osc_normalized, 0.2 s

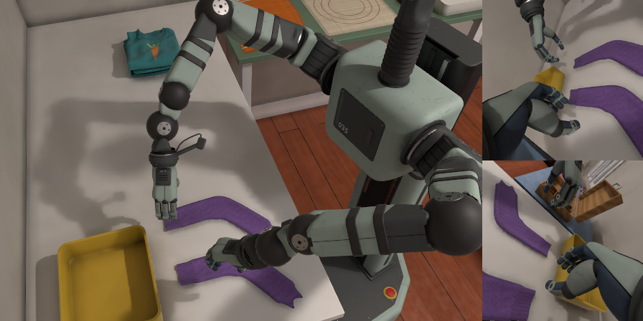R 564 -116 122, 0 0 -100, 52 85 0, 34, tips 13 16 104, 18 63 105, 3 63 105, -11 64 102. L 525 84 125, 1 -1 -100, -53 85 -1, 35, tips 13 -16 105, 18 -63 105, 3 -63 105, -11 -64 102. Base. Camera 739 476 1001, -34 -55 -76, -85 53 0

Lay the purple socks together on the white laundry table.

[0.021, 0.088, -0.030, 0.002, 0.009, -0.224, 0.15, 0.000, 0.000, 0.000, 0.000, 0.000, 0.000, 0.000, 0.000, 0.000, 0.000, 0.000, 0.000, -0.113, 0.105, -0.030, 0.005, 0.008, -0.059, 0.13, 0.000, 0.000, 0.000, 0.000, 0.000, 0.000, 0.000, 0.000, 0.000, 0.000, 0.000, 0.000, 0.000, 0.000, 0.000]
